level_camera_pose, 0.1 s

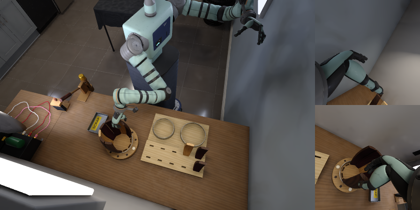R -243 853 354, 11 99 10, -70 14 -70, 34, tips 12 16 104, 17 62 106, 3 63 105. L 362 512 597, -59 22 -78, -77 15 62, 81, tips 13 10 103, 18 -89 104, 3 -89 105. Base. Camera 1115, -5 88 48, 100 5 0
R439713338511599510430514430034t500500500i500500500m500500500 L591628399441522422423515562081t500500500i500500500m500500500 B500500500

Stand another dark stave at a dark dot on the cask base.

R445711331512599509431515429034
